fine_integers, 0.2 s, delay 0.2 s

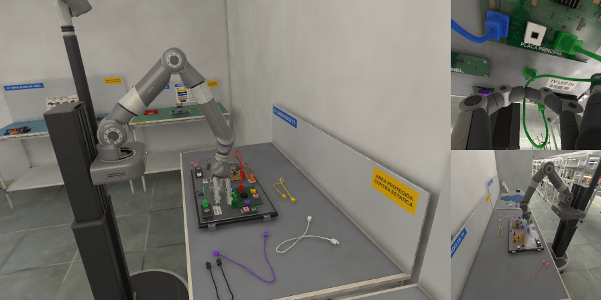R 456 -43 69, -28 -10 -96, 16 -99 5, 0, tips 0 -13 158, 30 117 163, 0 7 160, -30 126 156. Base. Camera 302 -1188 739, 18 92 -36, 98 -21 -6
45595,-4308,6857,30247,2280,-4375,0,0,-1288,15824,3034,11740,16318,0,666,16022,-3034,12577,15590,0,0,0

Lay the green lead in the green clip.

45819,-4259,6552,30251,2280,-4378,0,0,-622,15436,3034,12415,15747,0,-329,15453,-3034,12591,15592,0,0,-1
